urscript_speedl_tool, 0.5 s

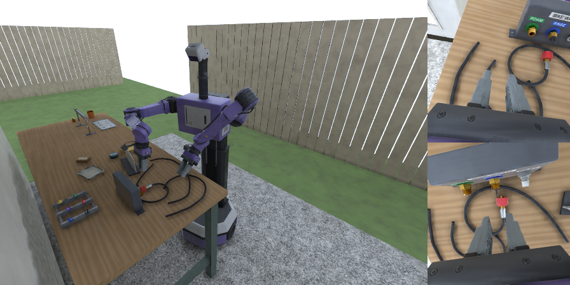R -381 639 922, -11 99 -11, -71 0 70, 26. L -169 661 903, -50 70 -50, -71 0 71, 28. Base. Camera 804, 0 46 89, 100 -1 0

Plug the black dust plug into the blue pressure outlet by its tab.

speedl(in_tool([0.000, 0.001, -0.010, 0.00, 0.03, 0.00]), a=5) # right
rq_move(185) # right
speedl(in_tool([0.000, 0.000, 0.000, 0.00, 0.00, 0.00]), a=5) # left
rq_move(180) # left
set_base([0.000, 0.000, 0.000])
